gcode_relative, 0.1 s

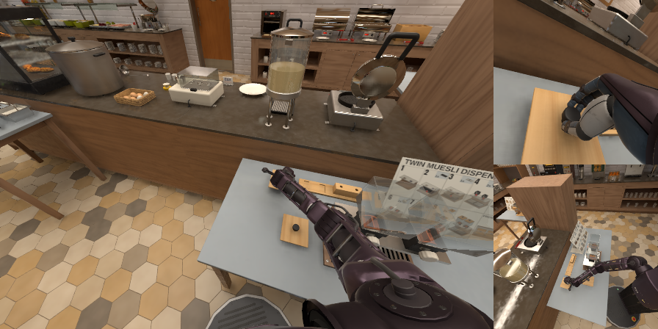R 609 -330 63, 32 -2 -95, 50 -84 19, 20, tips 13 21 104, 20 53 105, 4 54 105, -9 34 50, -18 33 45. Base. Head -14 46. Camera 130 -23 714, 68 -17 -72, -25 -97 0

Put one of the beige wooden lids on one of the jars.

G91 G1 X-0.2 Y-0.6 Z3.0 A0.0 B0.0 C0.0 S4.8
